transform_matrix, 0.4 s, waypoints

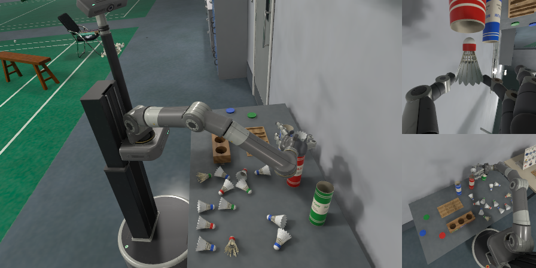R 841 -15 337, 36 92 -16, -93 37 5, 58, tips 0 -43 176, 30 105 170, 0 39 178, -30 108 170. Base. Camera 580 -1069 1133, -16 79 -59, 99 12 -9
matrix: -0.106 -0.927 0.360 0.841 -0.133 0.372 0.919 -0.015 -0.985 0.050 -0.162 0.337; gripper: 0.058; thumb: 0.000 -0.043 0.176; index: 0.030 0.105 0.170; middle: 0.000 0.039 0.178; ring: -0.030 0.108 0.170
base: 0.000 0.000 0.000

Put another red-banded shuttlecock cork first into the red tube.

matrix: -0.082 -0.925 0.371 0.847 -0.095 0.377 0.921 -0.010 -0.992 0.041 -0.119 0.327; gripper: 0.043; thumb: 0.000 -0.038 0.175; index: 0.030 0.106 0.170; middle: 0.000 0.032 0.177; ring: -0.030 0.113 0.166
